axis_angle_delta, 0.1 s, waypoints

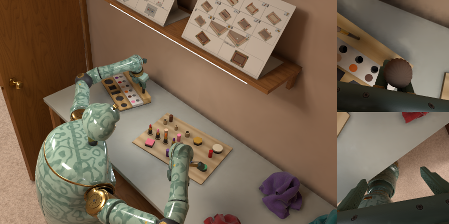R 418 -232 199, 0 0 -100, 0 -100 0, 110. L 509 582 104, 29 18 -94, 52 -86 0, 16. Base. Camera 25 -1054 1413, 28 70 -66, 94 -33 5

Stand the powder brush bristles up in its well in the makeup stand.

right position: 0.0 0.0 0.0; rotation: -0.59 -0.74 -0.32 0.1
left position: 0.1 0.0 -0.9; rotation: 0.39 -0.51 -0.77 0.4; gripper: 0.0
base: 0.0 0.0 0.0
